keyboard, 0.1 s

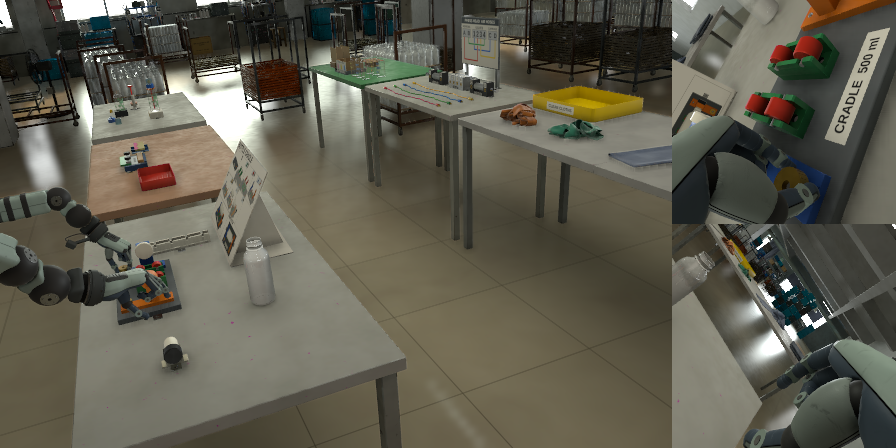R -411 563 985, 42 88 21, 71 -46 54, 28, tips 12 11 104, 13 67 105, 6 36 62, -8 34 55. L -713 756 1547, 1 100 0, -100 1 7, 8, tips 19 -25 103, 13 -54 105, 6 -37 53, -8 -36 47. Base. Camera 794, -4 40 92, 100 10 0

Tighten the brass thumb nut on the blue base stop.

L> e6 x8
